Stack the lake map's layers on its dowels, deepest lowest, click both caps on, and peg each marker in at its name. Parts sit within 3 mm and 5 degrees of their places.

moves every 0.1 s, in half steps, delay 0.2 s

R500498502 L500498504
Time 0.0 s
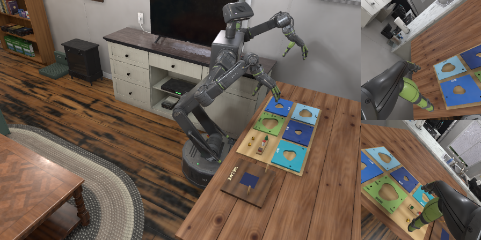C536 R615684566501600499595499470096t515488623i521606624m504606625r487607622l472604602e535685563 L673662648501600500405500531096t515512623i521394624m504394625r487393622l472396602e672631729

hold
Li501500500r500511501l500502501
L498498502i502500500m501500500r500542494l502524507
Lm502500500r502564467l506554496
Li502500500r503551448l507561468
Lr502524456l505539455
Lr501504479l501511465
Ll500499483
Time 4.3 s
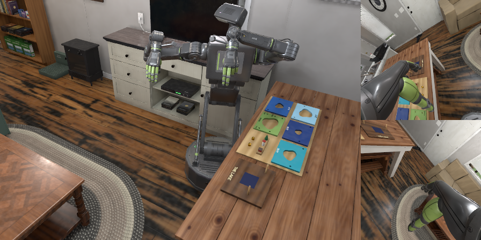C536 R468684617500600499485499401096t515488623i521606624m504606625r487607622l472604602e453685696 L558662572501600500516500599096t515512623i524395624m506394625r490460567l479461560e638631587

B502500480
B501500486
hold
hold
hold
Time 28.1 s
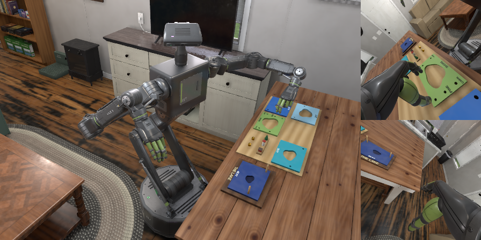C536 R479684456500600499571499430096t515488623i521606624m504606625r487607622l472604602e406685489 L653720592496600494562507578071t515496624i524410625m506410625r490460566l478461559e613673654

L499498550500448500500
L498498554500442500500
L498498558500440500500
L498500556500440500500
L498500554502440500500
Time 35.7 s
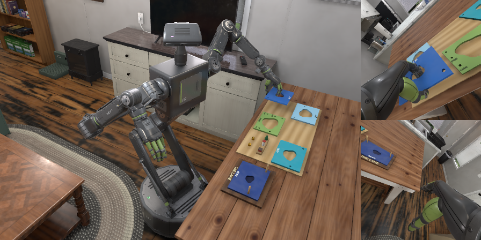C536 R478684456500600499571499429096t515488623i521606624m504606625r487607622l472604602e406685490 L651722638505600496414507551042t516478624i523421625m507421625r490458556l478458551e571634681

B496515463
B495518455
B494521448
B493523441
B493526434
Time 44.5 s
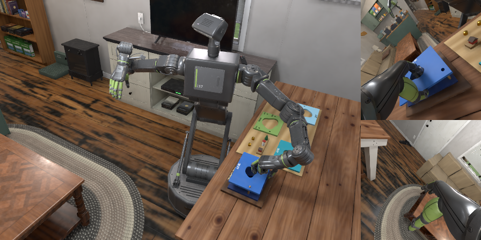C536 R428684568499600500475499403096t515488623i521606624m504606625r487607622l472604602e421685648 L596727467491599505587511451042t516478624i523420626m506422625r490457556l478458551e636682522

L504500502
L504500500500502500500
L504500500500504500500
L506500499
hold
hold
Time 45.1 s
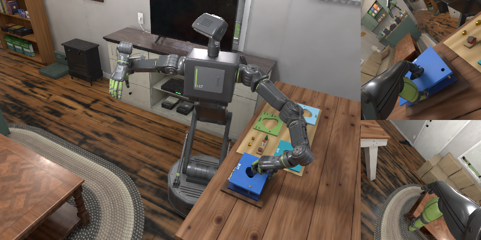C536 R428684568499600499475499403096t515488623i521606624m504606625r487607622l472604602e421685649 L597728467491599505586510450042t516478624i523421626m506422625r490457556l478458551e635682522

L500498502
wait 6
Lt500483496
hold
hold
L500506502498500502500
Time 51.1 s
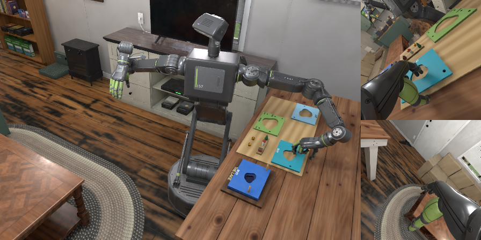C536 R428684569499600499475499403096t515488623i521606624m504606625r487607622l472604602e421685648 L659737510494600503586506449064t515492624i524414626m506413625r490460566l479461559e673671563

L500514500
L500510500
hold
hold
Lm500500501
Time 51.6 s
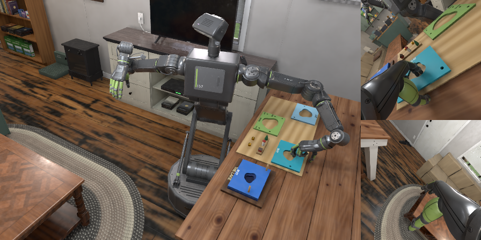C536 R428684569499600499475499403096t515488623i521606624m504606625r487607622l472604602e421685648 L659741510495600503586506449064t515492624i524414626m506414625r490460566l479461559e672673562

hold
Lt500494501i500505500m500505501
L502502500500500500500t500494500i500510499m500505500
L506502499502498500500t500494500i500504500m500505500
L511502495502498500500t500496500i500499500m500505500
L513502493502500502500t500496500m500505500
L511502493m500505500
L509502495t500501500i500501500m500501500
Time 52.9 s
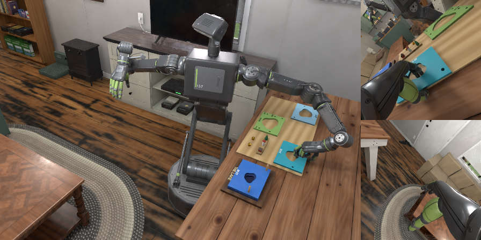C536 R428684569499600499475499403096t515488623i521606624m504606625r487607622l472604602e421685648 L662741509491600504586510449039t516476623i524421625m506423624r490460565l479461559e671675559

Lt499504501
Lt500491499i500504500m500503500r500499499l500500499
Lt501482497i500508499m500506499r500500497l501500497
Lt501483496i499509498m500507498r500500497
L502500500i499510499m499509498r500500497l501499497
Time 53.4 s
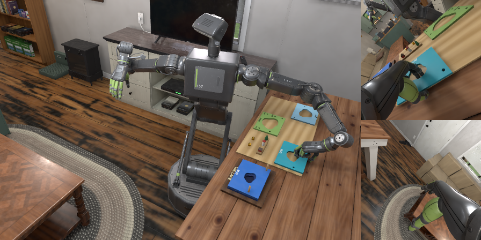C536 R428684569499600499475499403096t515488623i521606624m504606625r487607622l472604602e421685648 L662741509491600505586510449040t515478624i523422625m507423625r490460565l478461559e671675559

L502490500t501486497i499510499r500500497
L502476500l501499498
L498452500m500508498r500500497l500500498
L496434500t501484496i500508498l500500498
L498428500
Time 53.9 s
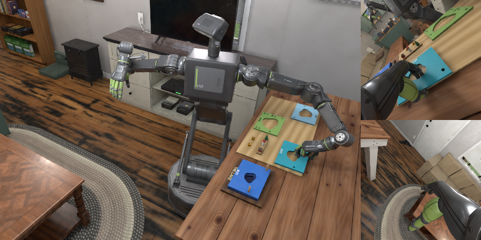C536 R428684569499600499475499403096t515488623i521606624m504606625r487607622l472604602e421685648 L662739509492600504586509449036t515475624i523425626m506425625r490460561l479460555e672674560

L498432500m500507498r500499498l500499498
L498450500
L498470500
L500486500t502484496r499499499l500499499
L500492500
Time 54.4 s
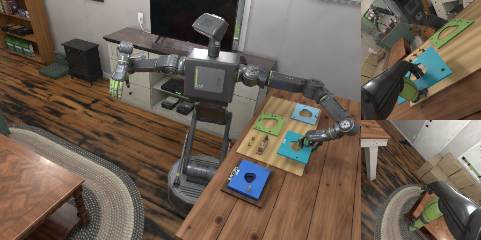C536 R428684569499600499475499403096t515488623i521606624m504606625r487607622l472604602e421685648 L662724509492600504586509449035t515475624i524425625m507425625r490459558l479460552e673670563

L498496500500500500500
Lr500498499
hold
hold
B503500498
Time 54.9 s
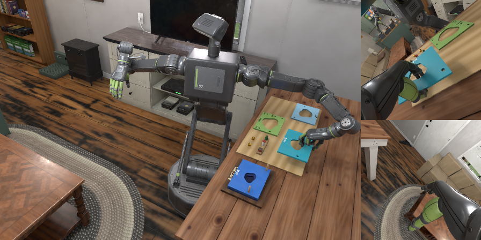C536 R428684569499600499475499403096t515488623i521606624m504606625r487607622l472604602e421685648 L662721509493600504586508449035t515475624i524425625m507425625r490457556l478458551e673670563

B512498491
B525496482
B538495473
B548494466
B555492461
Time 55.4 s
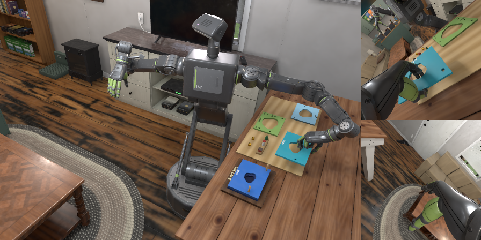C536 R425683568499600499471499404096t515488623i521606624m504606625r487607622l472604602e420685647 L656721499492600504584508446035t515475624i524425625m507425625r490457556l478458551e669670555

B558491459
B557491459
B554491461
B548492465
B539494471
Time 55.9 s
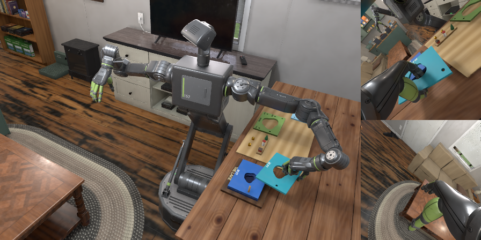C536 R405684557499600500457499410096t515488623i521606624m504606625r487607622l472604602e413685639 L624722456493600506575509434035t515475624i524425625m507425625r490457556l478458551e647670512

B528496479
B516498489
hold
hold
hold
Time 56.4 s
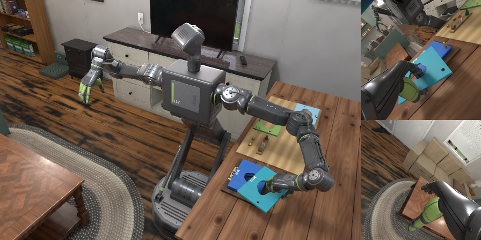C536 R394684554499600500450500413096t515488623i521606624m504606625r487607622l472604602e408686634 L604721435494600506569508428035t515475624i524425625m507425625r490457556l478458551e629670486

hold
hold
hold
hold
L500496502
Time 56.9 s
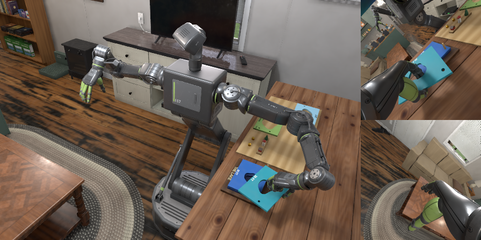C536 R395684555499600500450499413096t515488623i521606624m504606625r487607622l472604602e408685634 L605721436494600506569508428035t515475624i524425625m507425625r490457556l478458551e629670486

hold
hold
L495498511500496500500
L487498523500492502500
L479496542498486502500
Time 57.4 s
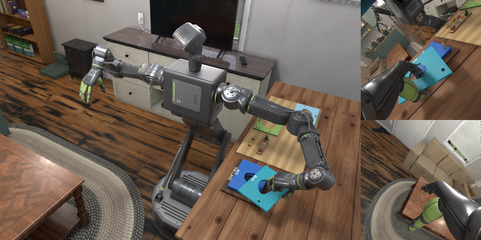C536 R395684555499600500450499413096t515488623i521606624m504606625r487607622l472604602e408685634 L604721436494600506570508429035t515475624i524425625m507425625r490457556l478458551e629670486

L474496557498480504500
L468496569498474504500t503484496i499507499
L464496571498474504500
L469498561498478504500
L477498546498484504500
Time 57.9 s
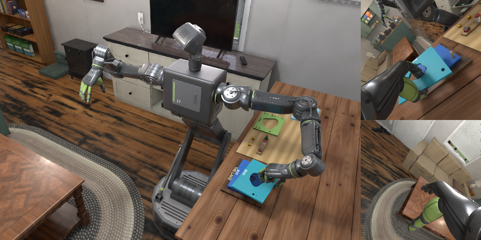C536 R395683555499600500450499413096t515488623i521606624m504606625r487607622l472604602e408685634 L598721450492600502581508441035t515475624i524425625m507425625r490457556l478458551e636660499

L485500527500488504500
L493500513
L495500506500498502500
L498500502
hold
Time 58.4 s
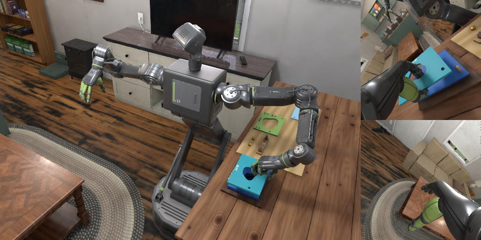C536 R395684555499600500450499413096t515488623i521606624m504606625r487607622l472604602e408685634 L593721459490599500586509451035t516475624i523424625m507425625r490457556l478458551e639652510

hold
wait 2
Lt500484496
hold
hold
L505500511
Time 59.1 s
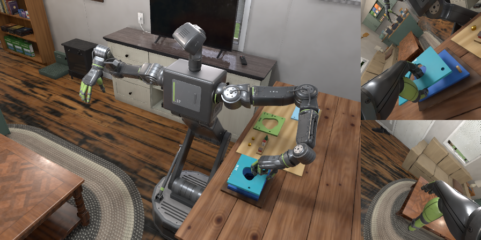C536 R395684555499600500450499413096t515488623i521606624m504606625r487607622l472604602e408685634 L593722459489599499587509451035t516475624i523424625m507425625r490457556l478458551e639652511

L510502521500502500500
L517504530500504500500
L519508532500504500500
L514508524
L507508511502502500500
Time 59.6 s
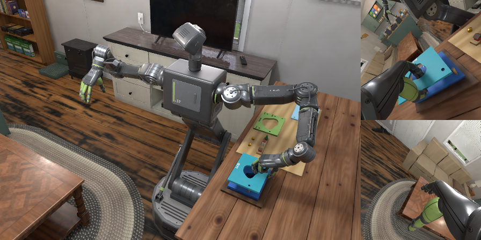C536 R395684555499600500450499413096t515488623i521606624m504606625r487607622l472604602e408685634 L596723463489599499586509449035t515475624i523424625m507425625r490457556l478458551e640650514

L502506502
L500504500
L500504498
L498504498
L498504500
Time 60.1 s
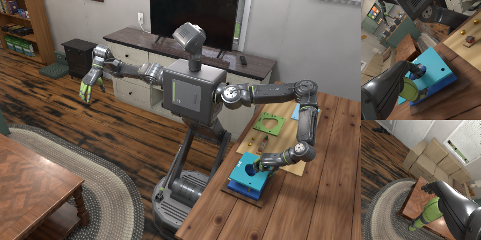C536 R395683555499600500450499413096t515488623i521606624m504606625r487607622l472604602e408685634 L598725467489599500585509448035t515475624i523424625m507425625r490457556l478458551e640649516

L498506500
L498506500
L500504498
L500502498
hold
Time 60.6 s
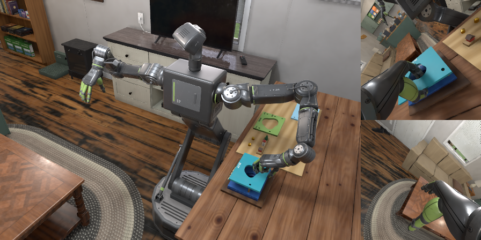C536 R395683555499600500450499413096t515488623i521606624m504606625r487607622l472604602e408685634 L598727467489599500585509448035t515475624i523424625m507425625r490457556l478458551e640650515

hold
hold
L498506500
L500514500
L500522500
L498524500
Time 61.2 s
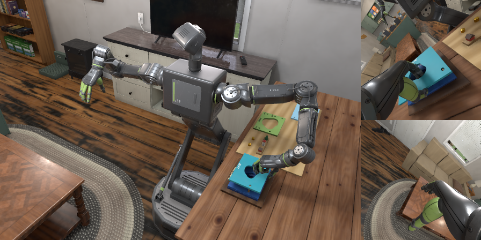C536 R395684555499600500450499413096t515488623i521606624m504606625r487607622l472604602e408685634 L598727467489599500585509448035t515475624i523424625m507425625r490457556l478458551e640650514

L498524500500500498500
L500520500
L500514500
L500506500
hold
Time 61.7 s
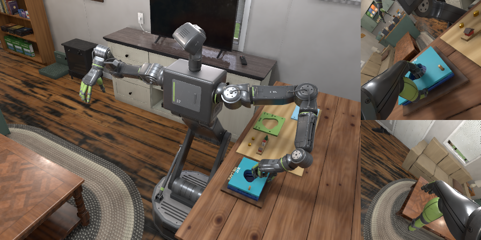C536 R395684555499600500450499413096t515488623i521606624m504606625r487607622l472604602e408685634 L598734467490599500585509448035t515475624i523424625m507425625r490457556l478458551e640652512

hold
Lt500488497i500506499m500506498
Lt500496499i500502500m500502499
L498496498t500501500i500499500m500499500
L498494498t500503500i500497500m500497500
L498488500t500505500i500495500m500495500
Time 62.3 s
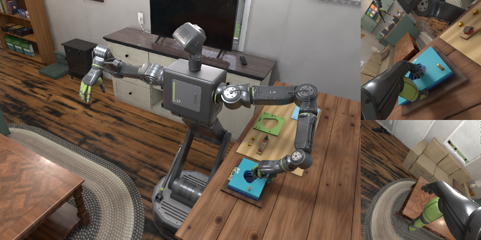C536 R395684555499600500450499413096t515488623i521606624m504606625r487607622l472604602e408685634 L598735467490600500585509448037t515476624i523424625m507424625r490457556l478458551e640652512

L500480500t500512500i500492500m500492500r500502504l500502504
L500464500t500510500i500496500m500497500r500501503l500501503
L498452500i501500500r500502507l501502506
L496450498i500502500r500501504
L498456498500498500500r500500504l500500503
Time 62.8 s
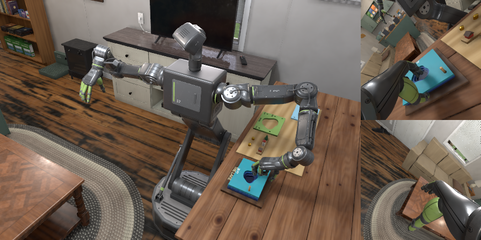C536 R395683555499600500450499413096t515488623i521606624m504606625r487607622l472604602e408685634 L598729467490600500585509448055t515487624i523416625m507417625r490458559l478460554e640651514

L498470498r500500502l500500502
L500482498r500500502l500500502
L498492498
L498496498r500500502
Lr500501501
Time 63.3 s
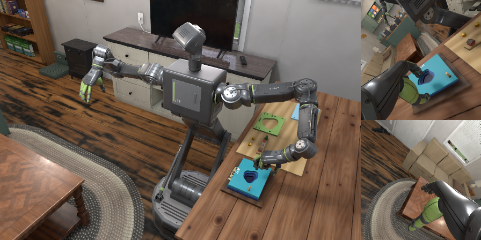C536 R395684555499600500450499413096t515488623i521606624m504606625r487607622l472604602e408685634 L598721467490600500586508449055t515488624i523418625m507418625r490459564l478461559e640648517

Lr500501501
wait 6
B498500501
B493502505
L500500500 B484504512
B475506518
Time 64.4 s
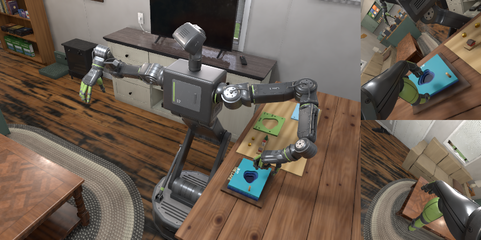C536 R395684555499600500450499413096t515488623i521606624m504606625r487607622l472604602e408685634 L598721467490600500586509449055t515488624i523418625m507418625r490460566l478461559e640648517

B468508523
B461510529
L502498502500500502500 B454511534
B449512537
B444513540
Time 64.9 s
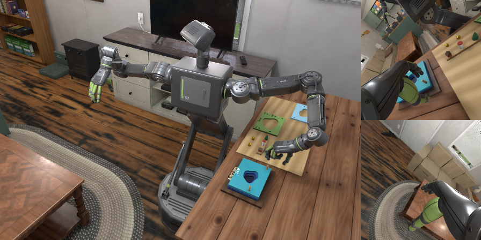C536 R408684557499600500458499409096t515488623i521606624m504606625r487607622l472604602e414685636 L618721486490600500590509457055t515488624i523418625m507418625r490460566l478461559e654648537

B440514544
B438514546
B437514546
B436514546
B437514546
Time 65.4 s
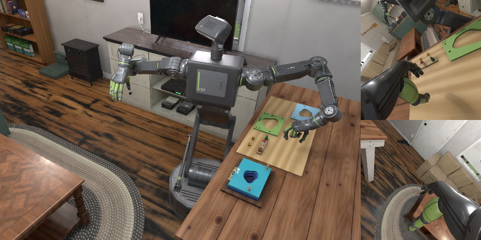C536 R433683563499600499473499404096t515488623i521606624m504606625r487607622l472604602e425685642 L651721527490599498595509471055t515488624i523418625m507418625r490460566l478461559e678648581

B438514545
B443513542
B447512539
B452511536
B458510531
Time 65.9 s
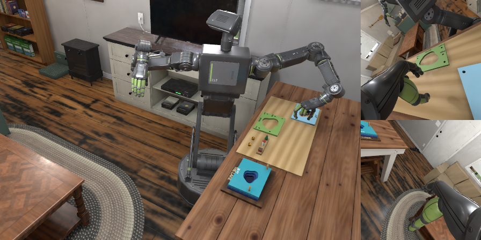C536 R457683575499600499490499401096t515488623i521606624m504606625r487607622l472604602e436685651 L678721576490599496599509488055t515488624i523418625m507418625r490460566l478461559e695648634

B465509526
B472507520
B480505514
B488503509
hold
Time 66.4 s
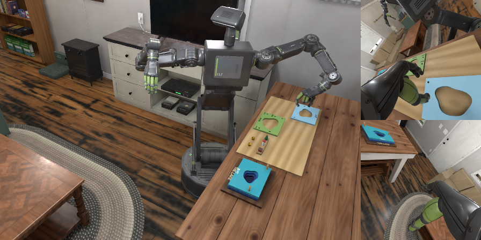C536 R470683583499600499500499400096t515488623i521606624m504606625r487607622l472604602e442685657 L690721606491599495600509498055t515488624i523418625m507418625r490460566l478461559e702649669

hold
hold
hold
hold
hold
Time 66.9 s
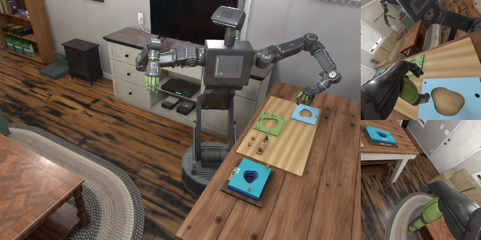C536 R471684583500600499501499400096t515488623i521606624m504606625r487607622l472604602e443685658 L691721609491599495600509499055t515488624i523418625m507418625r490460566l478461559e703649674

hold
hold
hold
L509498495500506500500
L521498492502514500500
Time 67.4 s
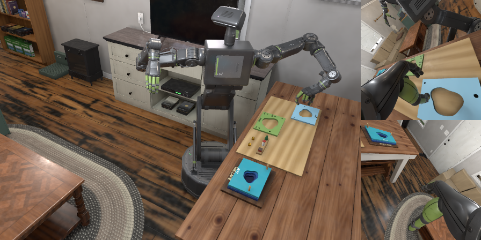C536 R471683584500600499501499400096t515488623i521606624m504606625r487607622l472604602e443685658 L691721609491599495600509499055t515488624i523418625m507418625r490460566l478461559e702648674

L535500490502522498500
L548502485502530498500
L562508481504542496500
L573518478504548496500
L569536479504546496500
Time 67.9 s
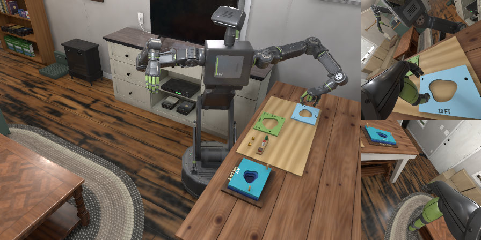C536 R471683584500600499501499400096t515488623i521606624m504606625r487607622l472604602e443685658 L700721607491600498598509480055t515488624i523418625m507418625r490460566l478461559e705652668

L556548482504538496500
L535550490502524496500
L517542496500510496500
L504528500
L500516500500502498500
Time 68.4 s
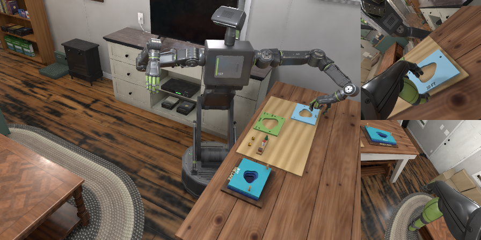C536 R471684583499600499501499400096t515488623i521606624m504606625r487607622l472604602e443685658 L714732603493600503586508450055t515488624i523418625m507418625r490460566l478461559e709665650

L498508500
hold
L500500500
hold
hold
hold
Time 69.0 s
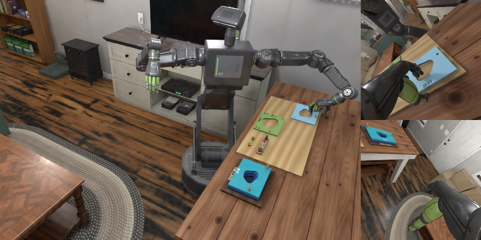C536 R471684583500600499501499400096t515488623i521606624m504606625r487607622l472604602e443685658 L715735603494600503586507449055t515488624i523418625m507418625r490460566l478461559e709666649

hold
L498508500
L498516500
L500522500
L500522500
L500516500
L498510500
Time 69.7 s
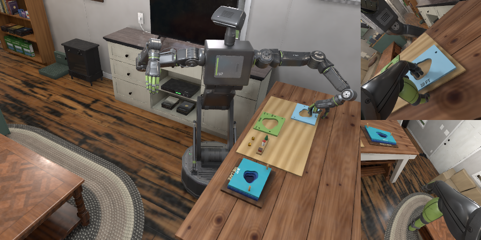C536 R471684583500600499501499400096t515488623i521606624m504606625r487607622l472604602e443685658 L715739603494600503586507449055t515488624i523418625m507418625r490460566l478461559e709667648

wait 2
L500500498
hold
Lt500495500i500505500m500504501
L504500496
L507500495t500495500i500505500m500505500
